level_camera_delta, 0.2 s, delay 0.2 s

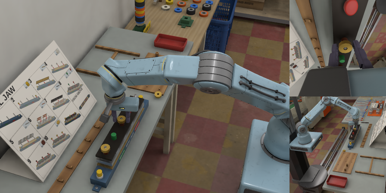R -101 891 905, 0 100 0, 100 0 -9, 34. Base. Camera 1003, 0 66 75, 100 0 0

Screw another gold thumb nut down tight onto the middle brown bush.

R506500486500394500500 B500500500
